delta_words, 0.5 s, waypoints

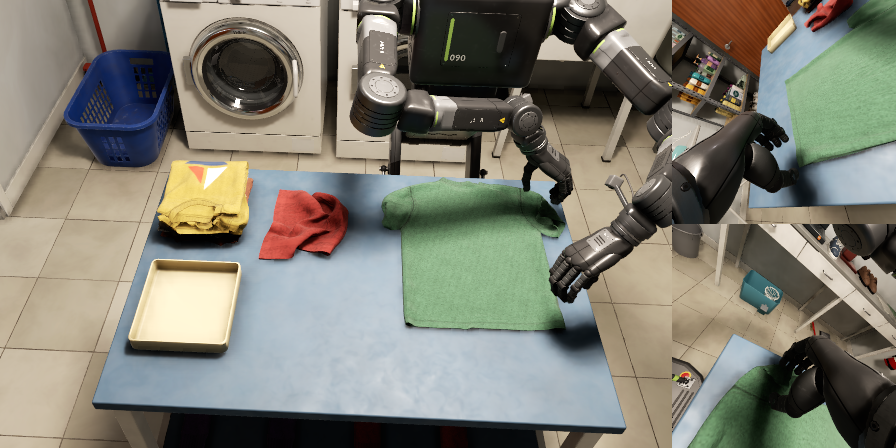R 480 969 1029, -6 100 1, 98 6 -20, 44, tips 15 18 124, 21 76 125, 4 76 125, -12 77 122, -28 78 110. L 465 935 728, -1 99 -14, 97 4 22, 43, tips 15 -18 124, 21 -76 125, 4 -76 125, -12 -76 122, -28 -78 109. Base. Camera 1034, 1 73 69, 100 -2 0

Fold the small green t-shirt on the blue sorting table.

R right 25 down 9 near 27 ccw 2 tipleft 1 open 1t500500500i500500500m500500500r500500500l500500500 L right 0 tipaway 0 open 1t500500500i500500500m500500500r500500500l500500500 B500500500
